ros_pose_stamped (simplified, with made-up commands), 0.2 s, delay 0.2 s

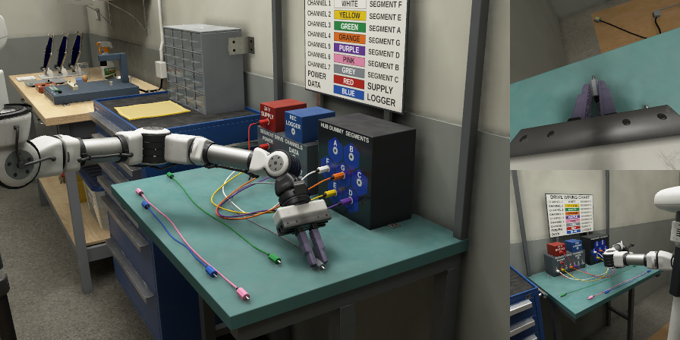R 856 -175 16, 16 -69 -70, -98 -22 0, 14. Base. Camera 569 -1188 563, 15 94 -32, 98 -17 -4
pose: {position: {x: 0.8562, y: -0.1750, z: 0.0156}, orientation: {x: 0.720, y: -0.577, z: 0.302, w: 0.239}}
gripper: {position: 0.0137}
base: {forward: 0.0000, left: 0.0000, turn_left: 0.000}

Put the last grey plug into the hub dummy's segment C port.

pose: {position: {x: 0.8628, y: -0.1713, z: 0.0584}, orientation: {x: 0.778, y: -0.498, z: 0.324, w: 0.205}}
gripper: {position: 0.0000}
